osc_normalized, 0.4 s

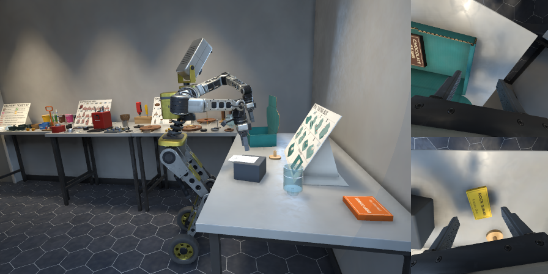R 356 -394 82, 16 0 -99, -4 100 0, 83. L 464 112 126, 18 0 -98, 0 100 0, 70. Base. Camera 221 -1571 418, -5 97 -23, 100 4 -6

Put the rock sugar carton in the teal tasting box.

[0.046, 0.008, -0.327, 0.000, 0.000, 0.000, -0.51, 0.000, 0.000, 0.000, 0.000, 0.000, 0.000, -0.28, 0.000, 0.000, 0.000]
